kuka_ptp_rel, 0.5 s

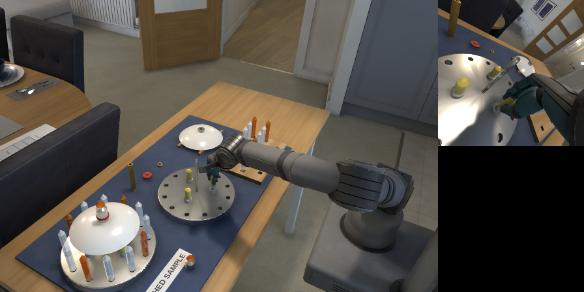R joints -80 56 -81 109 39 38 39, 512 65 905, 4 3 -100, 69 -73 0, 10, tips 13 27 105, 20 48 106, 5 52 105. Torso joints 509. Base. Camera 143 774 1607, 36 -72 -59, -88 -47 4

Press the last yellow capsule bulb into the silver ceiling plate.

PTP_REL {A1 0.35, A2 -1.19, A3 -0.26, A4 -0.17, A5 -0.05, A6 0.43, A7 -0.58}
GRIP(0.0)
